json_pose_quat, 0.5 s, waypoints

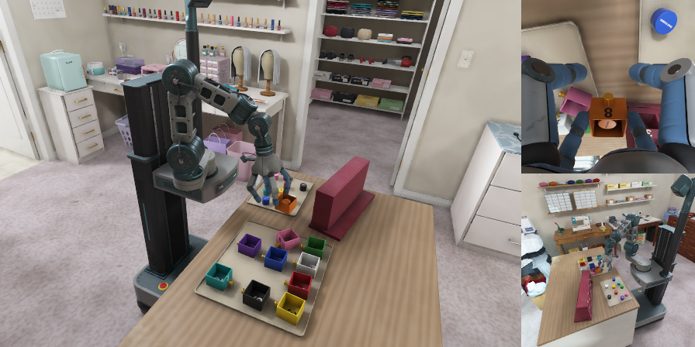R 428 -82 115, 24 -3 -97, 76 62 17, 78, tips 0 -48 157, 48 0 157, 0 49 157, -49 0 158. Base. Camera 765 -961 744, -35 79 -50, 90 43 5
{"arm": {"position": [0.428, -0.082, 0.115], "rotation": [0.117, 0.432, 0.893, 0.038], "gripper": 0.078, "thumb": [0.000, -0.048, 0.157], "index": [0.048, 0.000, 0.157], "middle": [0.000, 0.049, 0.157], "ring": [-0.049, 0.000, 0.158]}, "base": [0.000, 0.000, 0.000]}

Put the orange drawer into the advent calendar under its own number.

{"arm": {"position": [0.482, 0.007, 0.139], "rotation": [0.122, 0.464, 0.877, 0.037], "gripper": 0.063, "middle": [0.000, 0.037, 0.155], "ring": [-0.036, 0.000, 0.155]}}
